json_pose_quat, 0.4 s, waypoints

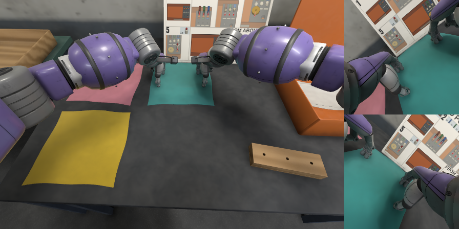R 666 -119 16, 2 0 -100, 100 8 2, 57, tips 15 11 125, 24 83 126, 7 83 126, -10 40 66. L 666 49 16, 2 0 -100, -100 9 -2, 57, tips 15 -11 125, 24 -82 125, 6 -83 126, -10 -40 66. Base. Head 0 54. Camera 171 0 445, 59 0 -81, 0 -100 0
{"right": {"position": [0.666, -0.119, 0.016], "rotation": [0.006, 0.677, 0.736, 0.006], "gripper": 0.057, "thumb": [0.015, 0.011, 0.125], "index": [0.024, 0.083, 0.126], "middle": [0.007, 0.083, 0.126], "ring": [-0.010, 0.040, 0.066]}, "left": {"position": [0.666, 0.049, 0.016], "rotation": [0.005, -0.673, 0.740, -0.006], "gripper": 0.057, "thumb": [0.015, -0.011, 0.125], "index": [0.024, -0.082, 0.125], "middle": [0.006, -0.083, 0.126], "ring": [-0.010, -0.040, 0.066]}, "base": [0.000, 0.000, 0.000], "head": [0.000, 0.943]}

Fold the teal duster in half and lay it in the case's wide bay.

{"right": {"position": [0.666, -0.119, 0.012], "thumb": [0.016, 0.011, 0.124], "ring": [-0.010, 0.040, 0.065]}, "left": {"position": [0.667, 0.049, 0.011], "thumb": [0.015, -0.010, 0.125], "index": [0.024, -0.083, 0.125], "middle": [0.006, -0.083, 0.125]}, "head": [-0.001, 0.942]}
